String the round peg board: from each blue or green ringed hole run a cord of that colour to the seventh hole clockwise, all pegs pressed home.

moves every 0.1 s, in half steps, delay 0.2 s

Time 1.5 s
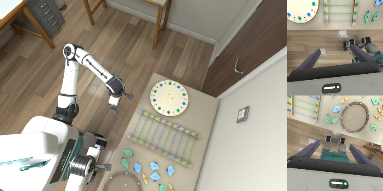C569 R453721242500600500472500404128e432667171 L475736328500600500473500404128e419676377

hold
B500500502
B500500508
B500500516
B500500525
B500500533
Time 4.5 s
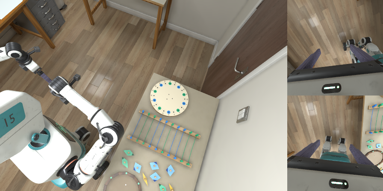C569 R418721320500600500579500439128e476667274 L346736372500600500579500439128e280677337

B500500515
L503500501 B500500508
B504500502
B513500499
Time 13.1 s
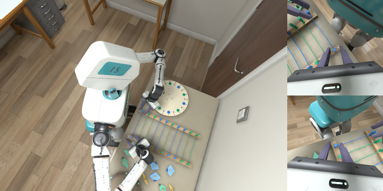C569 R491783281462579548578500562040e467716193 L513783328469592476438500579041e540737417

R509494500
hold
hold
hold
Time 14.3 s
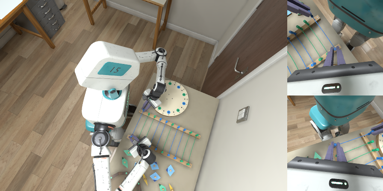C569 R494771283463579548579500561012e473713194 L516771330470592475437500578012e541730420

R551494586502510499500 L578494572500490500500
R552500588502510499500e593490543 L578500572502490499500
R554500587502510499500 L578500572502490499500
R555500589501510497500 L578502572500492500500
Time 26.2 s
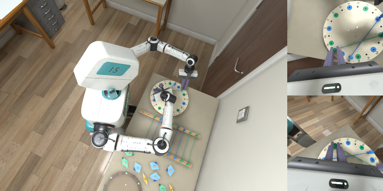C569 R538781371476578558592499539013e534716261 L592781373499592460401504512013e530730438

hold
hold
R501502497503500501500
R501502497508500503500
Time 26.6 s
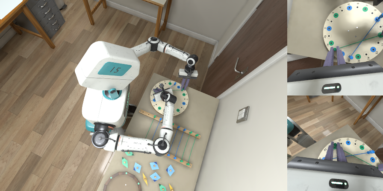C569 R538781371476578558592500539013e534716261 L592781373498592460401503512013e530730438

R501510497
R501518497499500498500
R501528497495500498500
R501538497492500497500
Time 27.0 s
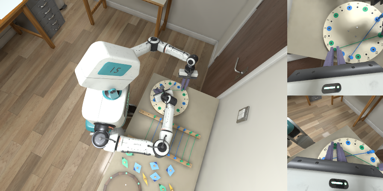C569 R538781371475575561592499539013e534719259 L592781373498592461401503512013e530730438

hold
R500528496495500498500
R500512496498500501500
R501500497500500500500
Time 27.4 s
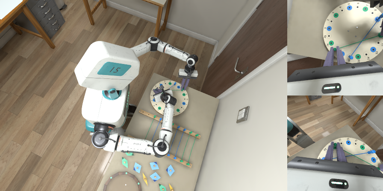C569 R538782371475576560592499539013e534719259 L592781373498592461401503512013e530730438

R499496498500500500500
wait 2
R501496497498500501516 L501498502500500500516
hold
R501496497500500500500
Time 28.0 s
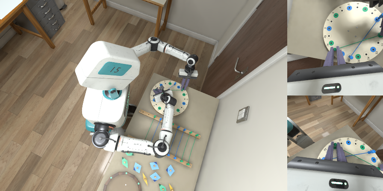C569 R538782371475575561592499539013e534719259 L592781373498592460401503512013e530730438

hold
hold
R500500500
R500488500 L497490499
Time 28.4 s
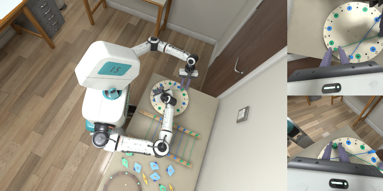C569 R538782371475575561592499539029e534719258 L592781373498592460401503512029e530730438

R499466498 L497470497
R495454476497498499500 L487458486e502480504
R485460439497494497500 L466462465e499480507
R478474411497494497500 L450474448e496494506
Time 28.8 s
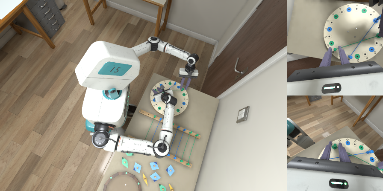C569 R537777370475576561592499539029e533715256 L592777372498592460401503512029e530727438

R477488398495492498500 L443488443501500502500e500502500
R476496396493490499500 L441498444
R476500396493490499500 L441500444
R475502395492492497500 L440500442
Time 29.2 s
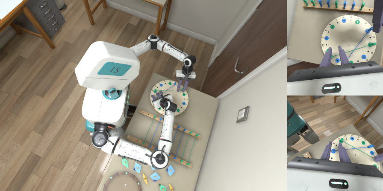C569 R533772350474578557590498544029e528711238 L581772361498592461401503512029e530727439

R473502394492492497500 L442500441
R473502395493490499500 L442502441499500503500
R475502395493490499500 L440502442
R475500395494492496500 L440500442
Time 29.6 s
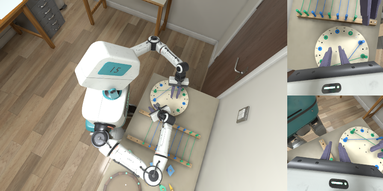C569 R527772327473582551587498549029e517710221 L568772349498592461401503511029e531728437

R475500395494492496500 L443498443
R475502395492490497500 L443500443501502502500
R477502394493490499500 L443500443e524498462
R477502394493492499500 L440502442
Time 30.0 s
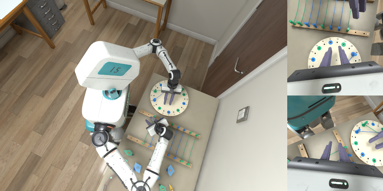C569 R522772304472584546584498554029e501710207 L554772336497592461401502511029e535730430

R475504395492492497500 L440502442
R477514403492492497500 L446514446499500503500
R480532414493492499500 L454530453
R486544441496494500500 L468542469
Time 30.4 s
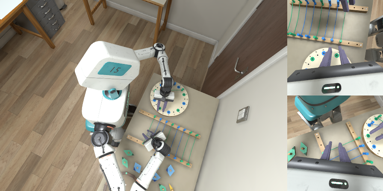C569 R516772281472587540581499559029e484711197 L541773323496592461401501512029e540731421

R494546474e485506496 L485544487
R499534494 L497534497
R502516499 L501516502
hold
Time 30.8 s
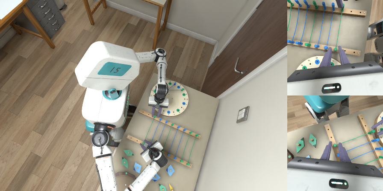C569 R514781271471588538579500562029e478713195 L535781318495592461401500512029e540736417

hold
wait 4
R500500500500500500471 L500500500500500500472
hold
hold
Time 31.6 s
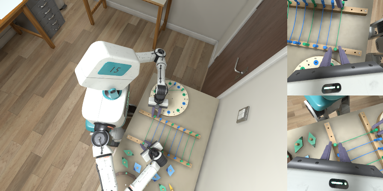C569 R514782271471588537579500562029e479713196 L536782318495592461401500512029e540736418

hold
hold
hold
R500486500 L500486500
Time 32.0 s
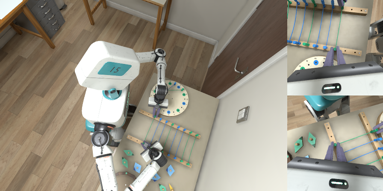C569 R514782271471588537579500562012e479713196 L535782318495592461401500512012e540736418

R500464500 L500464500
R505444511 L503444512
R514434531500502500500 L510434531
R526444556498506501500 L520444557
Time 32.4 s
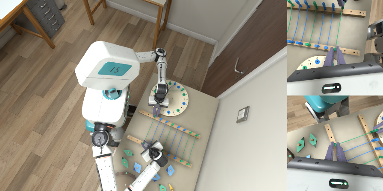C569 R514775272471588537579500561012e479711196 L536775319496592461401500512012e541732418

R537470580500510500500 L529470581
R543490593503510501500e583484541 L534490597
R545498596502510499500e585484551 L534498601
R546500595500512500500e580486553 L533500599
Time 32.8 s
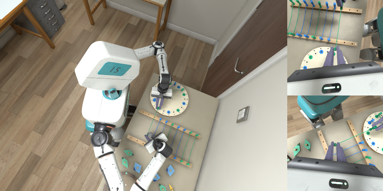C569 R522767288473588538582501557012e494707202 L542767335496592461401500512012e534728433

R546502593502512499500e573488558 L533500599
R546500593502512499500e568492561 L534502601
R546500593501512497500e564494567 L534502601
R545502592501512497500 L533502599
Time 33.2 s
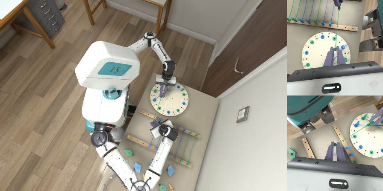C569 R532767308476588540587501550012e512704216 L549767357495592461401500512012e520726449

R545504592502512499500 L533502599
R542512586502510499500 L533510595
R538526577501510497500 L530526588
R529538553501508497500 L520538561
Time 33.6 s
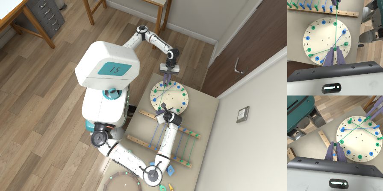C569 R541769329479588542590501543012e524704232 L557768379495592461401500512012e508723458

R515544522 L510542526
R503534503 L503534505
R501516497 L500516500
hold
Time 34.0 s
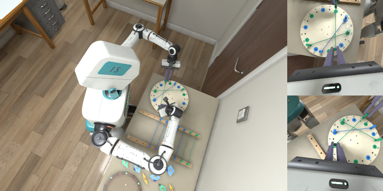C569 R545777336481588543592500540012e528708238 L559776387495592461401500512012e504723460

hold
hold
R499504498 L500504500499500498500
R500508500 L500510500500500496500
R500512500 L500512500
